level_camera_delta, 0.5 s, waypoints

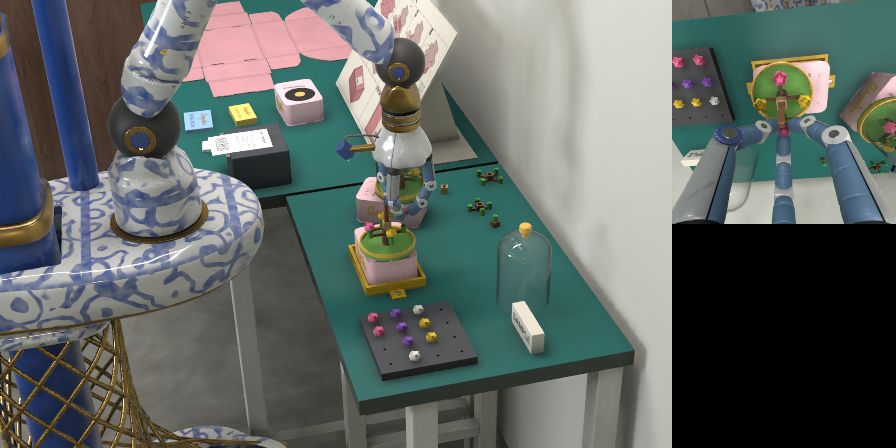R 57 926 1537, 0 100 1, 39 -1 92, 12, tips 0 -15 146, 13 7 147, -12 6 147. Base. Camera 1053, -3 53 85, 100 5 0

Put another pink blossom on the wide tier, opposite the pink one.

R500511500500500500488t500503499i495497498m503498499
